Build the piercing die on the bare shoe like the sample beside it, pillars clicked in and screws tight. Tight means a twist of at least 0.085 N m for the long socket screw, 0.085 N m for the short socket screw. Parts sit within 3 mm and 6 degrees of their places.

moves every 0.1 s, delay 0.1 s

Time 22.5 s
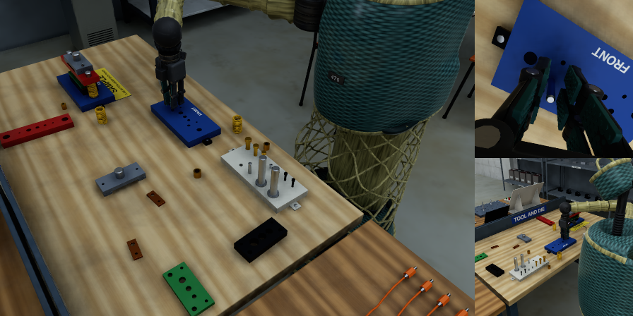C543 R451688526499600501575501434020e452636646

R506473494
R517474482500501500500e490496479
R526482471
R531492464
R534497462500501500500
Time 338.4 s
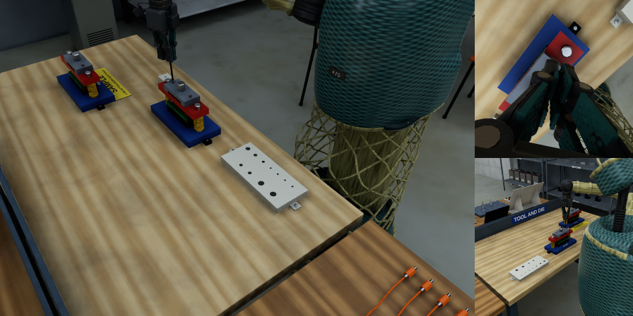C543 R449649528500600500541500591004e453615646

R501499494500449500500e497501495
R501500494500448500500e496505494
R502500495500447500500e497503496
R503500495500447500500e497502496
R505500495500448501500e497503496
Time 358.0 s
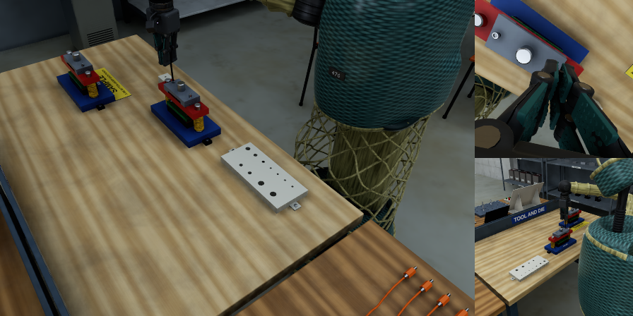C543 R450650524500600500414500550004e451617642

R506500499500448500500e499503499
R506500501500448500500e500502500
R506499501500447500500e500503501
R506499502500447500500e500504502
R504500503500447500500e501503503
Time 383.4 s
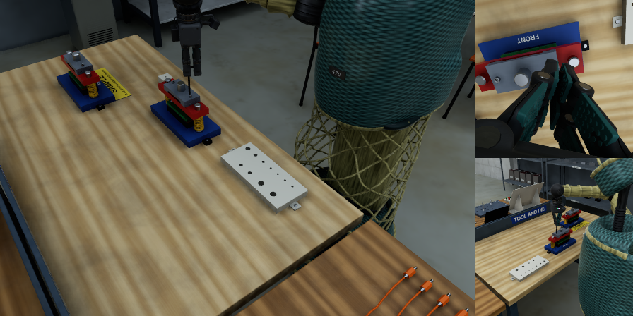C543 R469650507499600499514500401004e443616622

R501496499e499502497
R501487499
R500477500
R501473500
R501483500
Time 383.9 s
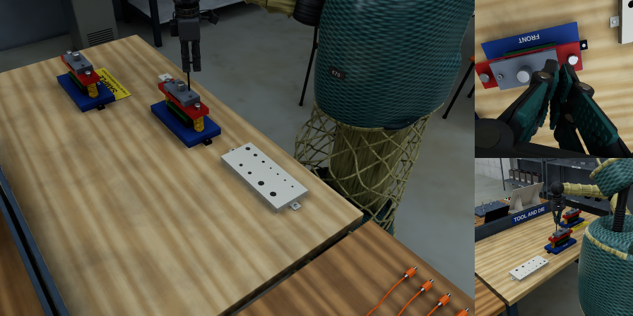C543 R469645507500600500514500401004e443614622

R500494499
hold
R501500500
hold
hold
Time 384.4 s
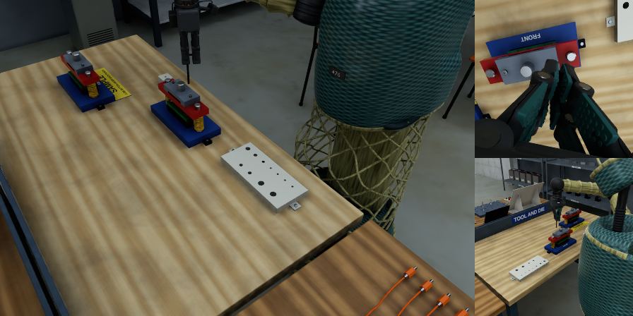C543 R469640507500600500513500401004e443612621

R500504501500480500500e499508499
R499508503500459500500e499512502
R498510504500452500500e500510504
R498509504500452500500e500510504
R497510503500452501500e500510503
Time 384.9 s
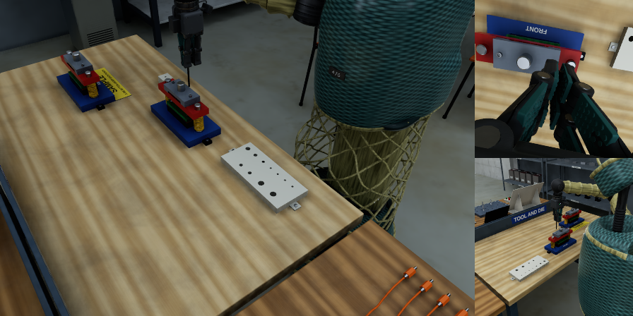C543 R469643508500600500558500418004e443616622

R496510502500455501500e500509504
R498510501500471500500e500508502
R500510500
R501510499
R501508499500503500500
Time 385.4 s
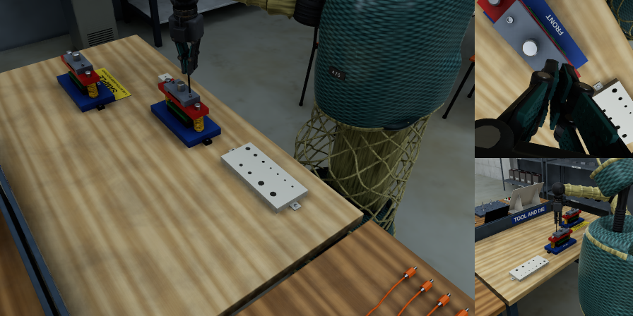C543 R468649510500600500594500467004e443621624

R502504499500516500500
R503501498500532500500e500497498
R504501497500543500500
R504501496500548500500e499497498
R503501496500550500500e500495496
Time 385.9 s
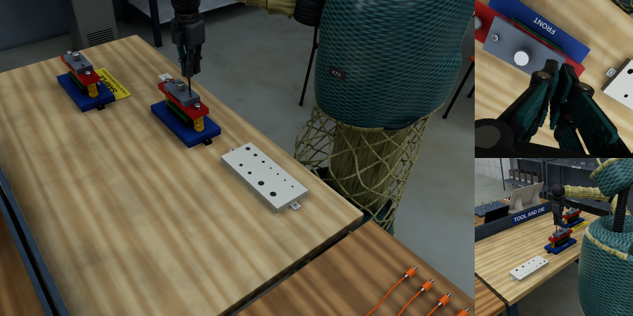C543 R469651509500600500573500431004e443619623

R502501495500551500500e500494496
R501501495500550500500e500494495
R500501494500550500500e499496495
R499501495500551500500e500494496
R499501495500551501500e500493498
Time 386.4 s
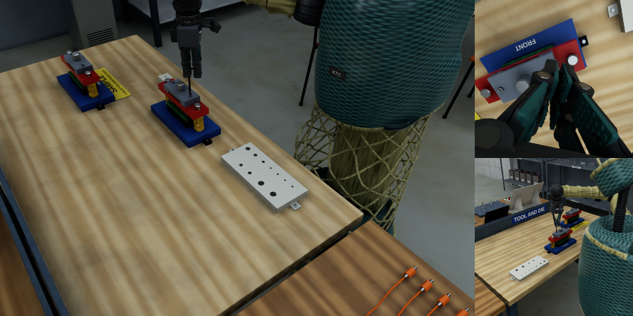C543 R470651506500600500487500401004e442617621

R498501495500552501500e500494496
R496501496500553500500e500497496
R495501496500553500500e500496499
R495501498500553500500e501495500
R495501499500553501500e501495502
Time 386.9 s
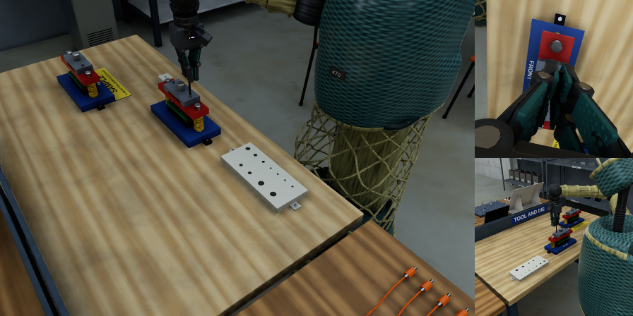C543 R468651504500600500410500456004e442614620

R495501500500553501500e502493502
R495501500500553500500e502494503
R495501502500552500500e502496503
R495501503500553500500e502497504
R496501504500553500500e503495505
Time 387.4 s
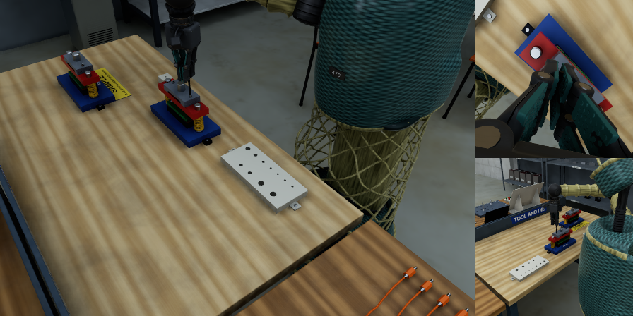C543 R465651504500600500414500551004e443611621

R497501504500553500500e503495505
R498501505500553500500e503496505
R499501505500552500500e503496506
R500501505500552500500e503496505
R501501505501551500500e502496504
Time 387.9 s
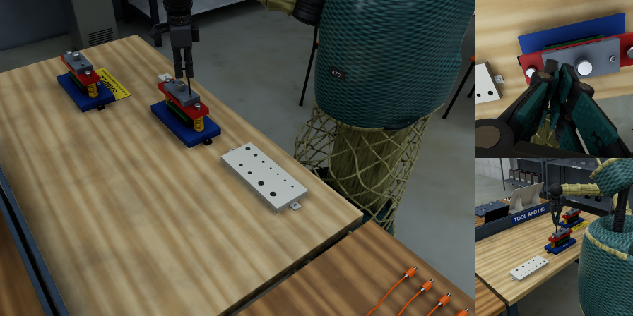C543 R464651507500600499496501600004e445609625

R502501504501551500500e502496504
R503501504500550500500e503495504
R503501503500543501500e502496504
R502501502500523501500
R500501500500507500500
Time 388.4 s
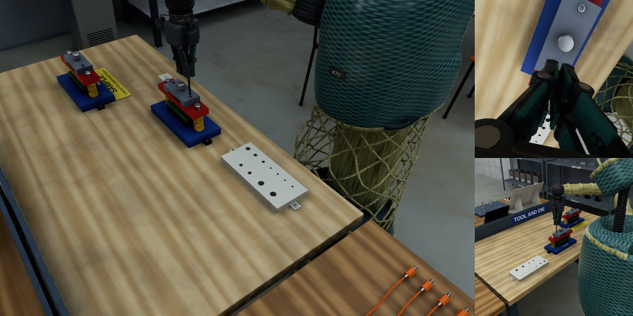C543 R465651509500600500576500564004e446606627

hold
hold
R500498500500495501500
R499495499500488501500
R498495498500473501500
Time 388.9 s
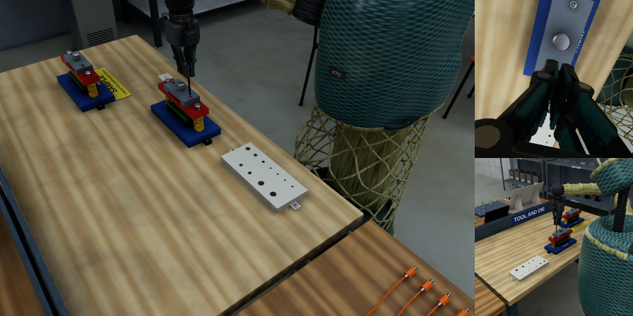C543 R465651509500600500579500561004e446606627

R498497496500458500500e498503495
R498499495501450500500e496507493
R499500494500448500500e496508493
R500500494500447500500e497505493
R501500494500448500500e497504493
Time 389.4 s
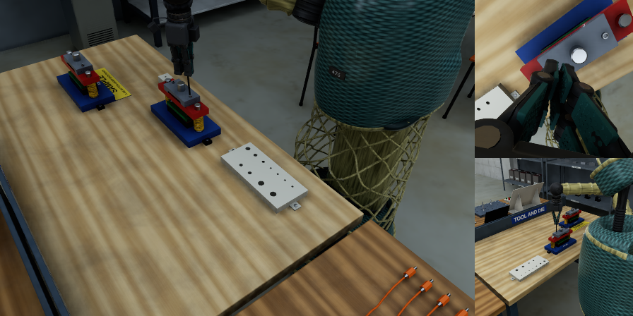C543 R464650507500600500515500599004e445608625

R502500494500447501500e497504493
R504500495500448501500e498502494
R505500496500448500500e498504494
R505499497500447500500e498505495
R505499497500447500500e498505495
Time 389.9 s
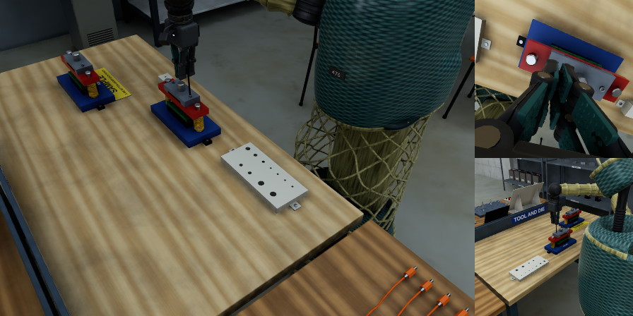C543 R465650505500600500433500574004e444610621

R506500498500447500500e498505496
R506500499500448500500e498506497
R506500500500447500500e499504498
R505500501500447500500e499505499
R505499503500448500500e499507501
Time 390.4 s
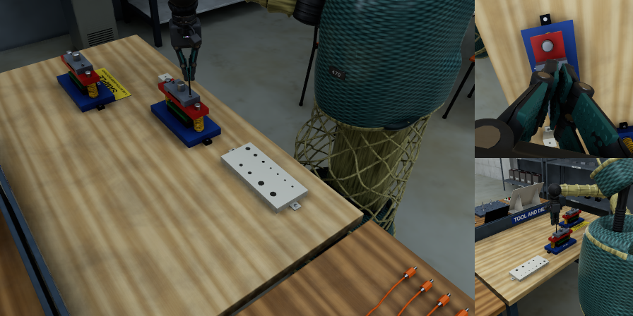C543 R468650504500600500403500475004e443613620

R505500504500448500500e500505501
R504500504500448501500e500506501
R503499504500448501500e500505502
R502500505501449500500e500505502
R501500505501450500500e500505503
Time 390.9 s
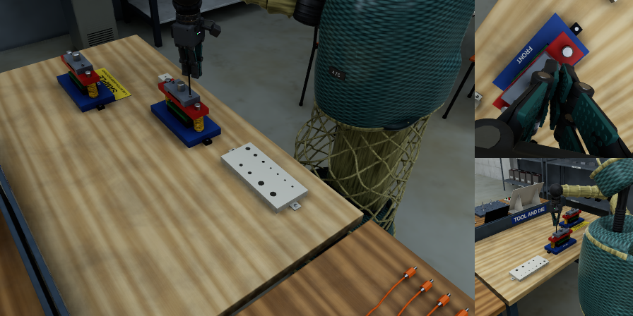C543 R470650506499600499467499406004e442616620

R500500505500450500500e500508505
R499499504500450500500e500507505
R498500504500450500500e501505503
R497500504500449500500e501506503
R496500503501450500500e500505502
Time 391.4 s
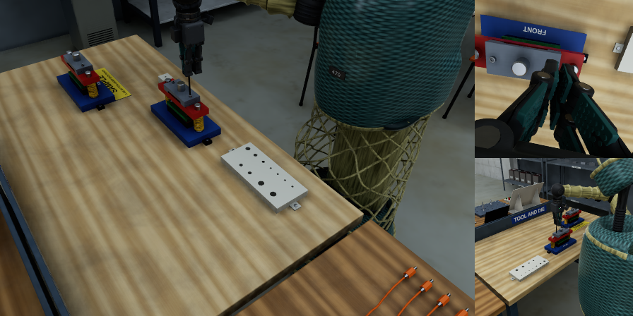C543 R469650508500600500557500418004e443619623

R497501503501455500500e500504502
R498502501500473500500
R500504500
R501503500500499500500
R500502500
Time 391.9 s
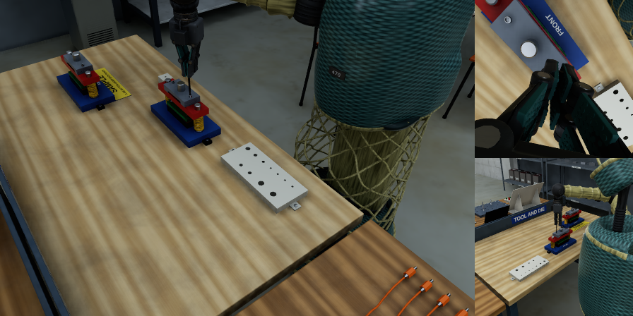C543 R468650510500600500594500467004e443621624

hold
hold
R502500499500517500500
R504500498500534500500e500497497
R504500497501543501500e498499496
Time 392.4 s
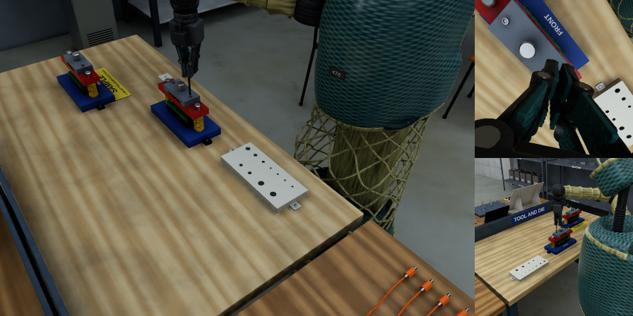C543 R468651509500600500591500457004e443621624

R504500496500547500500e499498495
R503500495500550500500e499495497
R503500495500551500500e500492495
R502500494500551500500e500492495
R501500495500550500500e500494495
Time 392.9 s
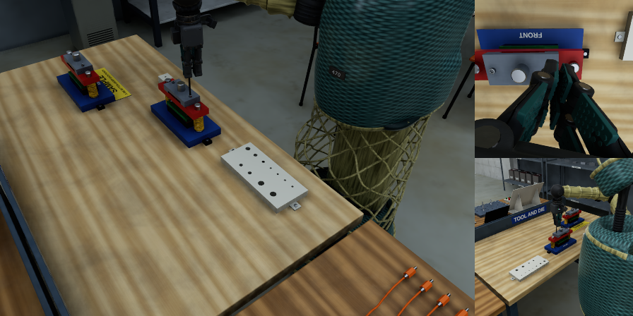C543 R470651507500600500524500403004e442619622

R499500495500551500500e499497497
R498500495500551500500e500494497
R497500495500553501500e500494498
R497500496500553501500e500496498
R496500496500553501500e500494499
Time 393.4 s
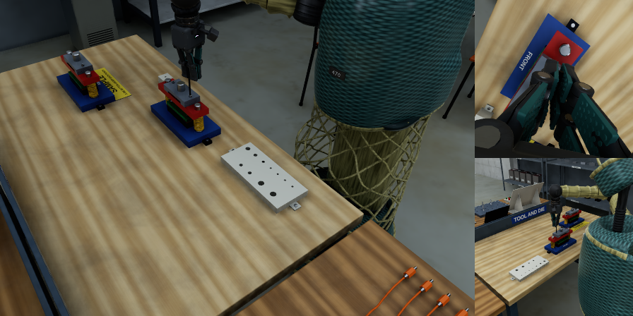C543 R469651505500600500434500425004e442616620

R495500497500552501500e501492499
R495500498500553501500e501494501
R495500500500552500500e501497504
R495500501500552500500e502495503
R495500502500553501500e502495504
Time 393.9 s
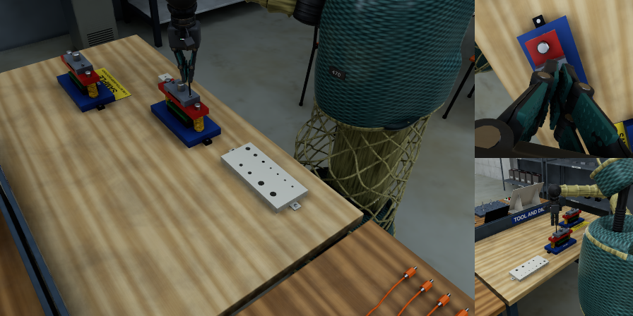C543 R466651504500600500401500514004e443613620

R496500502500553501500e502496504
R496500503500553500500e502496505
R497500504500552500500e503494506
R498500505500552501500e503495507
R499500505500553501500e503496507
